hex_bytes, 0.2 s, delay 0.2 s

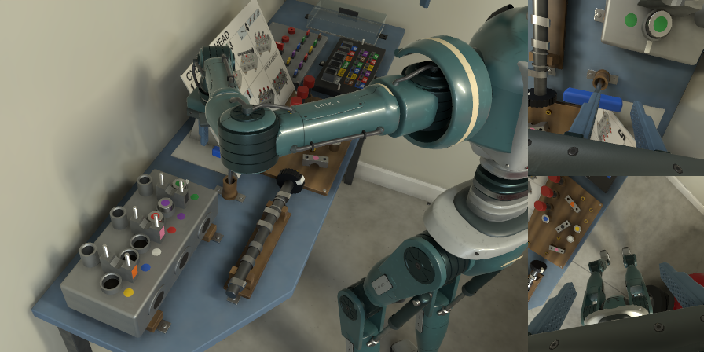R 442 526 1090, 0 100 0, 88 0 47, 110. L -52 781 850, 0 100 0, -92 0 38, 41. Base. Camera 942, 5 72 69, 100 -7 0

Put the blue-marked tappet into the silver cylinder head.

8008008008008008000005E275087A800800800A06800800800
